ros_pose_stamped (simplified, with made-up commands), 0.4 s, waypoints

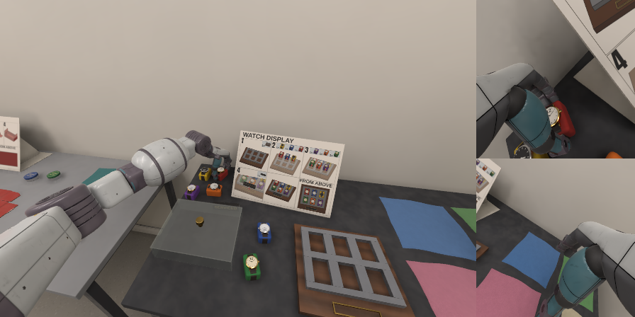R 538 -634 1178, 0 0 -100, 100 0 0, 119, tips 21 -13 152, 30 130 154, 6 130 155. L 923 229 875, 0 0 -100, -93 37 0, 69, tips 21 -9 153, 30 -98 155, 6 -100 154. Base. Head 10 35. Camera 189 15 1486, 81 14 -57, 17 -98 0
right_pose: {position: {x: 0.5382, y: -0.6343, z: 1.1783}, orientation: {x: -0.707, y: -0.707, z: -0.001, w: 0.000}}
right_gripper: {position: 0.1190}
right_thumb: {thumb_x: 0.0213, thumb_y: -0.0135, thumb_z: 0.1519}
right_index: {index_x: 0.0300, index_y: 0.1296, index_z: 0.1536}
right_middle: {middle_x: 0.0057, middle_y: 0.1302, middle_z: 0.1545}
left_pose: {position: {x: 0.9233, y: 0.2294, z: 0.8753}, orientation: {x: -0.561, y: 0.828, z: -0.003, w: 0.000}}
left_gripper: {position: 0.0695}
left_thumb: {thumb_x: 0.0212, thumb_y: -0.0093, thumb_z: 0.1533}
left_index: {index_x: 0.0298, index_y: -0.0981, index_z: 0.1549}
left_middle: {middle_x: 0.0059, middle_y: -0.1002, middle_z: 0.1545}
base: {forward: 0.0000, left: 0.0000, turn_left: 0.000}
head: {pan: 0.174, tilt: 0.610}

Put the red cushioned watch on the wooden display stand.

right_pose: {position: {x: 0.5377, y: -0.6346, z: 1.1776}, orientation: {x: -0.707, y: -0.707, z: 0.000, w: 0.000}}
left_pose: {position: {x: 0.9232, y: 0.2295, z: 0.8808}, orientation: {x: -0.558, y: 0.830, z: -0.005, w: 0.001}}
left_gripper: {position: 0.0506}
left_thumb: {thumb_x: 0.0215, thumb_y: -0.0248, thumb_z: 0.1523}
left_index: {index_x: 0.0300, index_y: -0.0887, index_z: 0.1540}
left_middle: {middle_x: 0.0058, middle_y: -0.0923, middle_z: 0.1536}
base: {forward: 0.0001, left: 0.0001, turn_left: 0.000}
